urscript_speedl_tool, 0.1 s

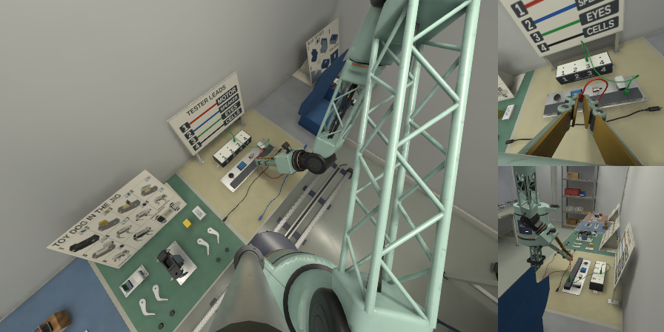R 62 804 385, -61 72 33, 74 37 56, 12. Base. Head 42 66. Camera 940, 0 91 41, 100 0 0

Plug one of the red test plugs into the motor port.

speedl(in_tool([0.026, 0.081, 0.027, -0.18, 0.09, -0.69]), a=5)
rq_move(255)
set_base([0.000, 0.000, 0.00])
set_head([0.00, 0.00])
